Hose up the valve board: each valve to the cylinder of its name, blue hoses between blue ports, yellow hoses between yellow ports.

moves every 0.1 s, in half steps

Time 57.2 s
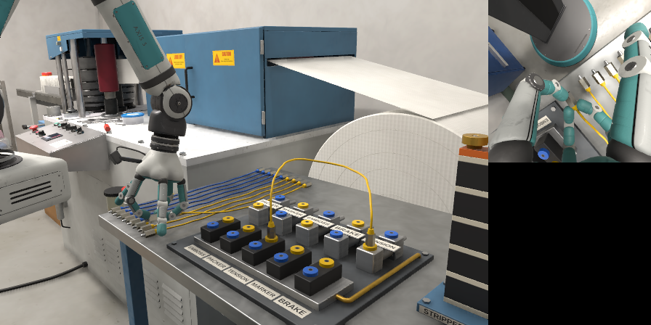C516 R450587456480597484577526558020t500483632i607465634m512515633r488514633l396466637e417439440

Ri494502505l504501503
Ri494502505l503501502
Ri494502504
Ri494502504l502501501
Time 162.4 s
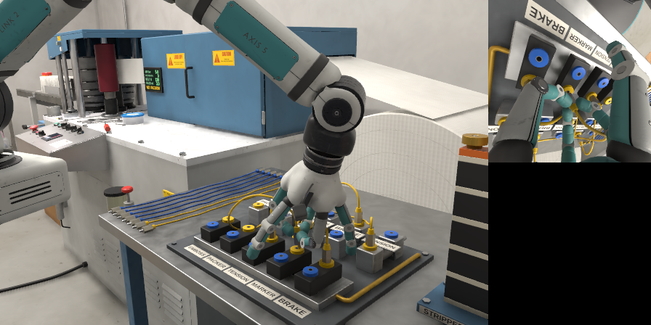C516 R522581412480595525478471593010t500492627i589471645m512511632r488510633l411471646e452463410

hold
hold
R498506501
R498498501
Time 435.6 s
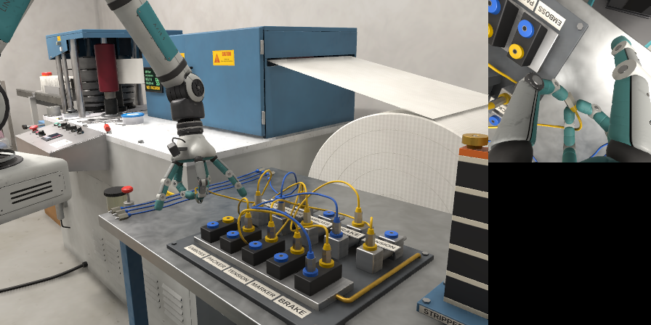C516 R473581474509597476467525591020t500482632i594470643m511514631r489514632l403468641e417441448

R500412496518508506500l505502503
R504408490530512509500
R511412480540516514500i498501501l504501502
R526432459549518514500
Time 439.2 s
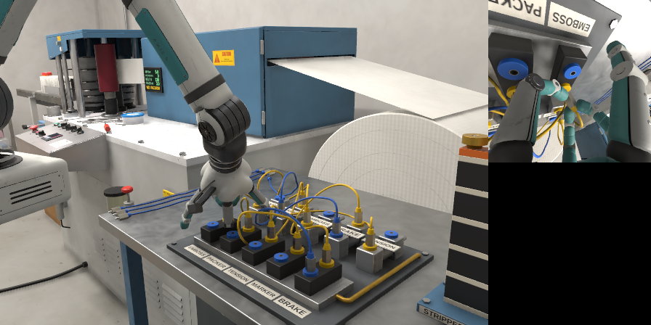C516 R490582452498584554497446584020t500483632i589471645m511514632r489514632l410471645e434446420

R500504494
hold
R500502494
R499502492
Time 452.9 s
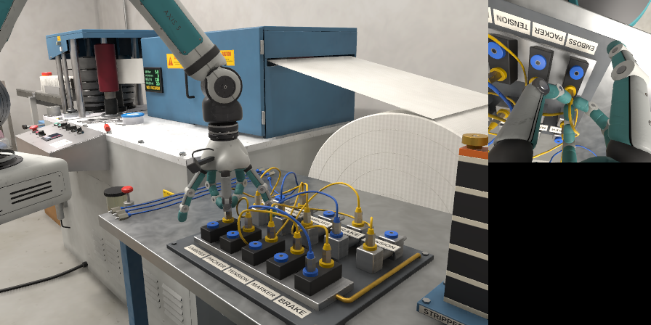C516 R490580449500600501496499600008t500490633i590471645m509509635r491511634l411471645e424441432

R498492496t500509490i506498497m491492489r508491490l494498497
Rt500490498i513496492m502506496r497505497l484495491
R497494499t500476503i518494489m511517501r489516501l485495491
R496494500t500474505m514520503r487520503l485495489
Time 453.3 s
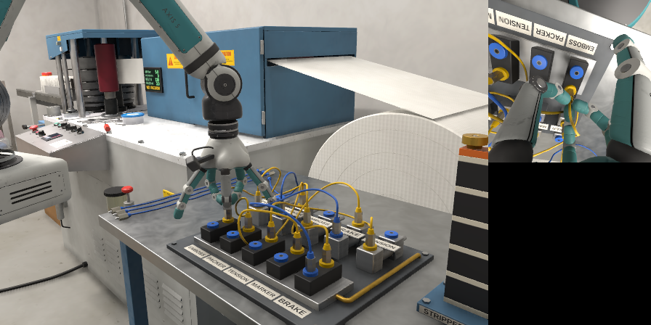C516 R490579449500600501496499600017t500483631i600468639m510513631r490513631l399467639e424440431

R492492501i510497492m511515504r490515504l489496491
R488492503t500493501i507498494m505507501l491497492
R484490504l494498495
R483486505498500501500
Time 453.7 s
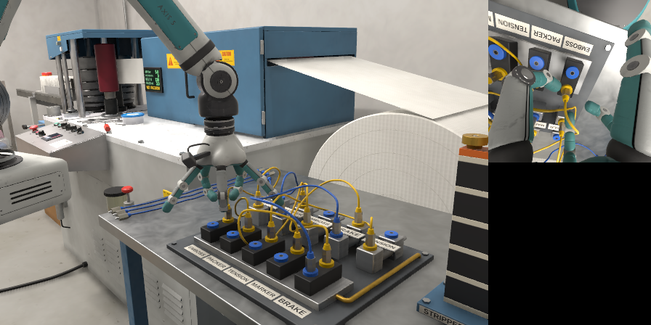C516 R488577449500600501496499600052t500466635i611464630m520527635r480527635l389464630e421439431

R481482506
R481482506
R484480504
R488478503
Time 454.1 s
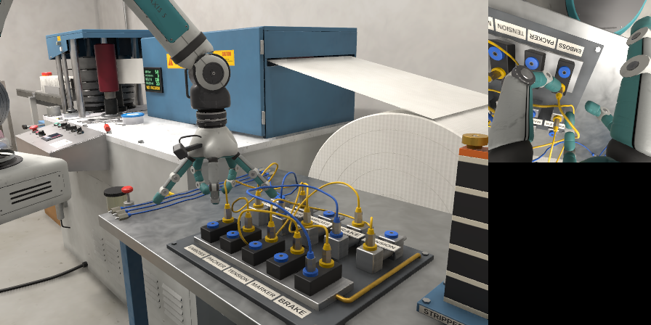C516 R484573451500600500496500600052t500466635i613464629m520527635r480527635l387463629e416437431

R491472504
R494466502r501500499
R497460499
R499452498
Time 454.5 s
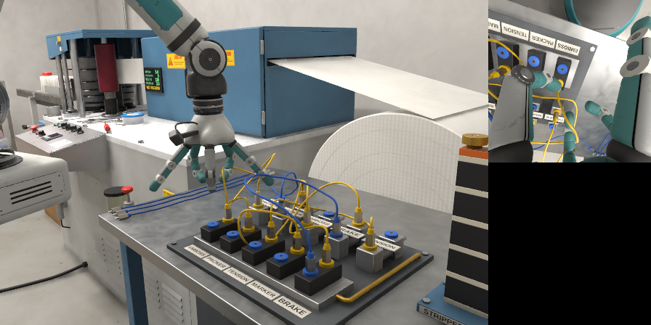C516 R483566451500600500496500600052t500466635i613464629m520527635r479527635l387463629e411435430

R500442500t500502498m499499498r502499498
R500436500t500505498m497496498r503496498
R500434500t500505498m497496498r503496498
R499440498
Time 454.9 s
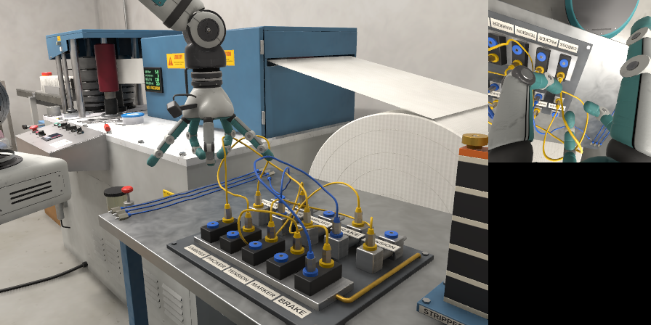C516 R483553451500600500496500600045t500470633i613464629m518525633r482525634l387463629e403433427

R499450498
R500472500t500498501m499498499r502497498
Rt500504498i496501503m495494496r505493495l504501504
R500496500t500499500i500499500m499500500r501499499l500500501
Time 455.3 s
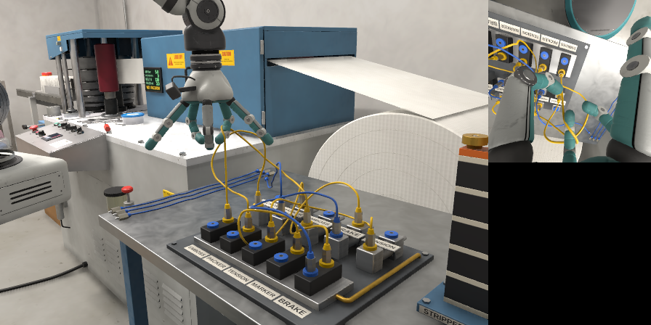C516 R483547451500600500496500600040t500470633i612464630m516522632r484522633l387463629e400432426

Rt500500499i500500499m499499499r502498498
Rt500499501i502499498m502503502r498503501
Rl499500499
hold
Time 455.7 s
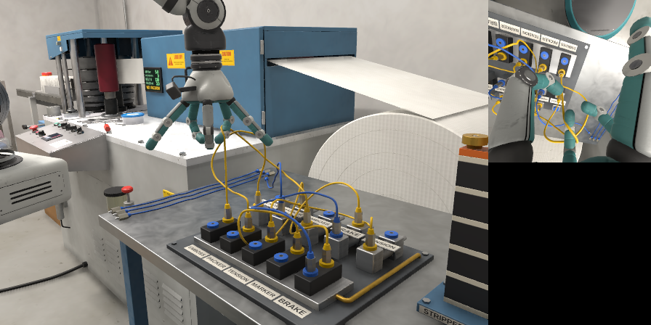C516 R483547451500600500496500600040t500471632i612463629m516522632r483523633l389464631e400432426

Rr499501499
Rl498499498
R503496507504500498500t500497500m502503500r497503498
R510496518509500496500t500493504m504506504r495507502
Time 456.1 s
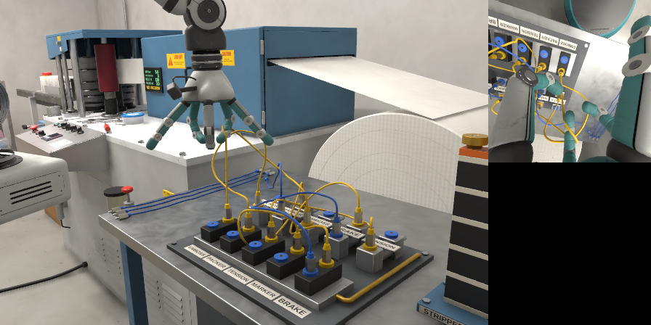C516 R484547452500600501496499600044t500470633i613463629m517524632r481525633l388463630e400432426

R516496522514500492500t500491507m506508508r493510507
R516496524517500489500t500489511m507509512r491514513
R514496524519500488500t500491510m505507510r491513513
R516496522520502490500m504505507r492512510
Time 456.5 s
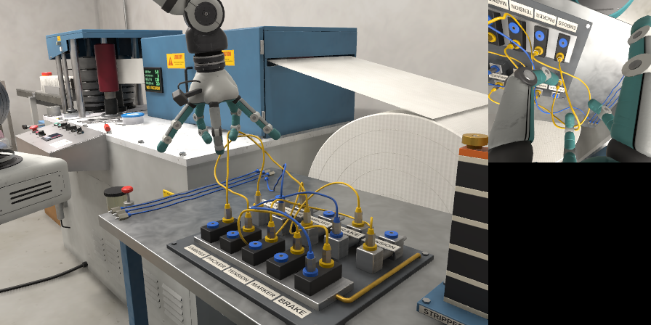C516 R488546458507599514496487599073t500458645i613463629m525534645r471540647l387463629e399432426

R515500520521502489500r499501503
R514502522521502489500r504495499
R514500524521502489500r505493497
R516500524521502489500
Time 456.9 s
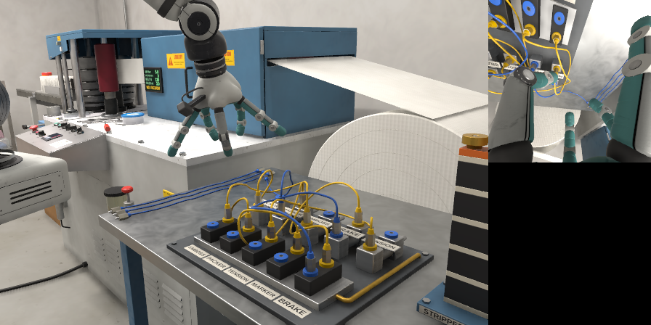C516 R492547464516594529496471596073t500456646i613463629m526536647r473537647l387463629e399432425

R516500522520504490500
R516500522518504490500
R514500524516504491500
R514500524512504493500
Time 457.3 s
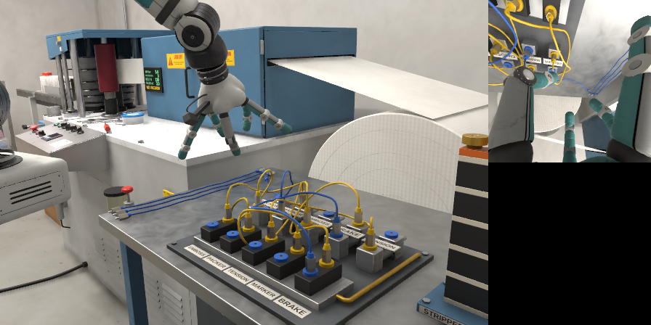C516 R495547470523589540496460591072t500456646i613463629m526536647r474536646l387463629e400432425

R509500516509502496500
R504500505
hold
hold
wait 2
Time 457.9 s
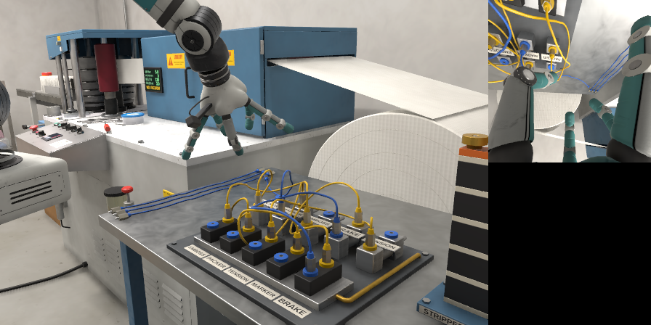C516 R497547471524587543496457590072t500456646i613463629m526536647r474536646l387463629e401432426

hold
R498500501
hold
hold
R502500504498502501500
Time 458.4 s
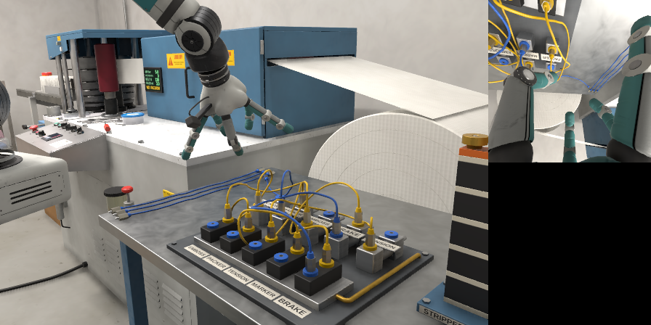C516 R496547471524587542497457590072t500456646i613463629m526536647r474536646l387463629e401432426

R505500522490510506500t500504496m497497496r502497497
R509502542483518511500t500507492m495494492r504494493
R512502554479522513500t500510488m494492488r506492489
R513500551476526516500t500510490m494491489r506491489
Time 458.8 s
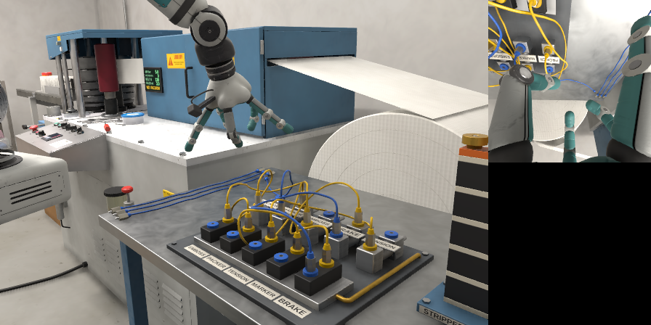C516 R498548480521594527513470595054t500465637i613463629m520529638r479529638l387463629e405433430

R511500547476528521500t500508495m501500500r500499499
R513500547477530523500i497501503m498497500r502497500l502501501
R517502556477542527500t500496503i500501500m499499498r501499498l500501500
R517504567477556529500t500497499i501500500l500500499
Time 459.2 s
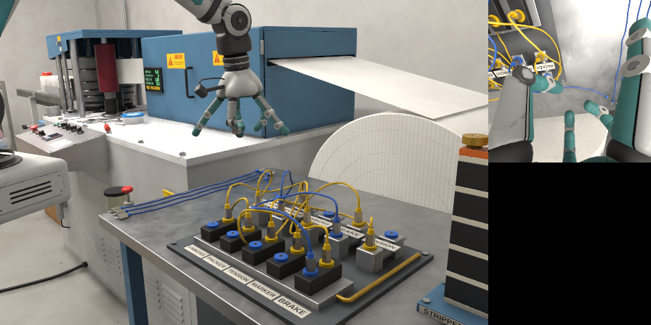C516 R501548492506600505543493590047t500469635i611464630m518525635r481525635l390465632e417439440

R517504573487568521500t500499498r501499496
R517504573498574510500t500503498m499498499r502498499
R516502569501576502500t500503499
R514502570502576499500t500503499i498500502m497496497r503496497l497499497
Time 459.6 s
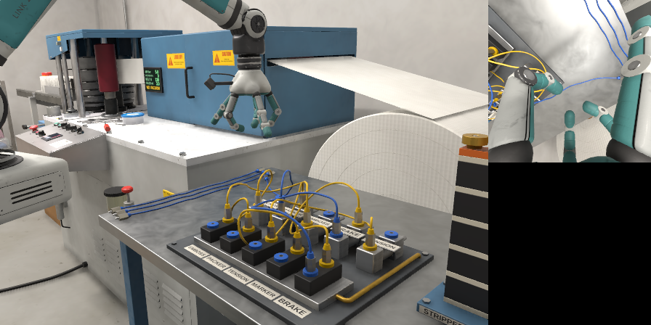C516 R505550508500600499585501553043t500470633i613463629m517524633r483524633l391465633e428448452

R514502570502576499500t500510494i494502505m493491494r507491494l499500499
R515504567502576499500t500499500i499500500m499500500r500499500l496499496
R514504566501576502500t500499501i501500499m501502502r498502502l496499496
R516502565501576502500l496499497
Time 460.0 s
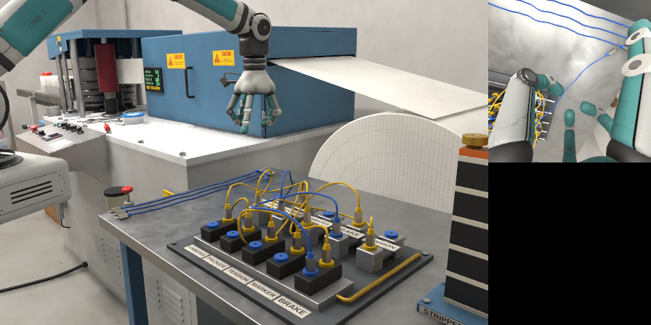C516 R509551524499600499600501497038t500472632i612464630m515522632r484521632l392465634e433457461

R516502565502576506500
R516504565505576507500l496499496
R516508565506574508500l497499497
R515510567508574510500m501500500
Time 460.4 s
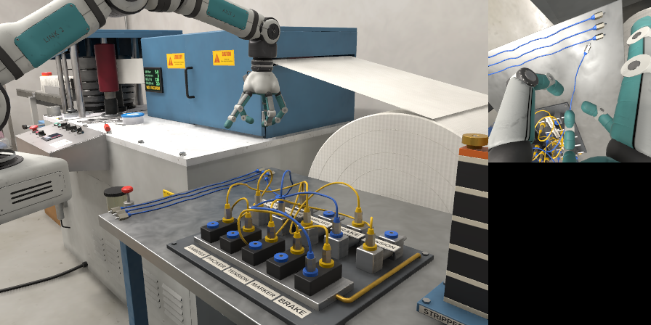C516 R512552539493600504582508443040t500472632i613463629m516523632r483523633l388464630e440469470

R516514569510574509500
R518520568512574508500
R516538565514574507500
R513558557515574505500
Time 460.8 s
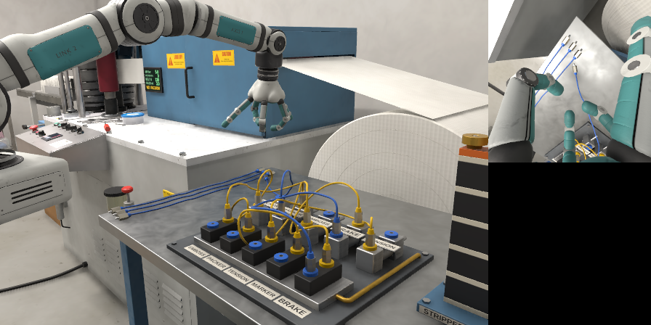C516 R516559555493598517537518409040t500472632i613463629m517523632r483523633l387464629e445484476

R506582534514568503500
R499600509513556501500
R498596496509534501500
R500582496
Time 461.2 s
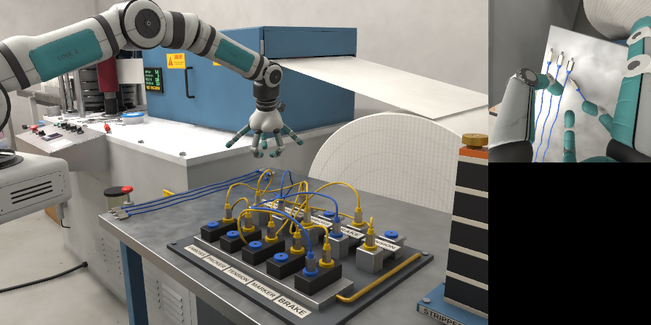C516 R517580558498597525503525403040t500472632i613463629m517523632r483523633l387464629e445486477

R498564496
R498544496
R499522498
R499506498
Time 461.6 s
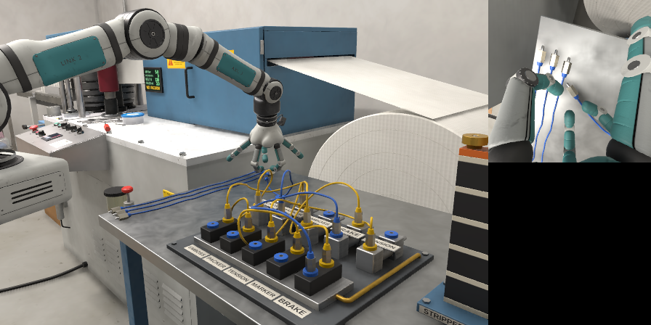C516 R517589558499597526504526403040t500472632i613463629m517523632r483523633l387464629e447491478

hold
hold
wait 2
R499520498500502500500
R498540496
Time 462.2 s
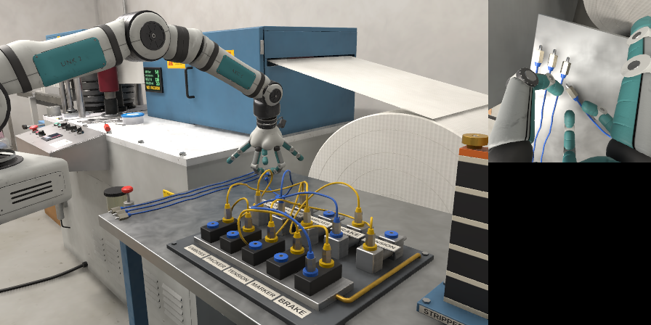C516 R517592558499597525503525403040t500472632i613463629m517523632r483523633l387464629e447492478

R498538496501502497500
R499522498
R497512499500500500500
R499508498t500502500m499499500r501499500
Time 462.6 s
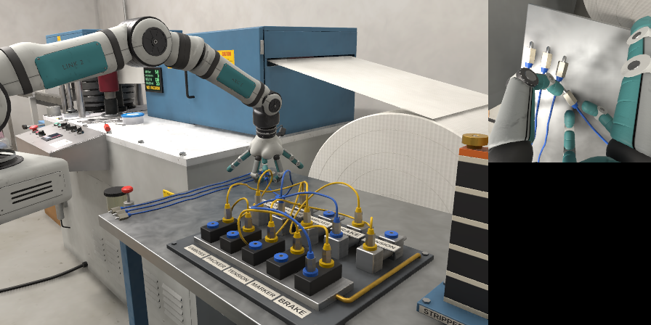C516 R517597558500597526502526403040t500472632i613463629m517523632r483523633l387464629e447495479

Rt500505500m497496500r503496500
R499500498
R497500499t500504500m497496500r503496500
Rt500504500m497496500r503496500
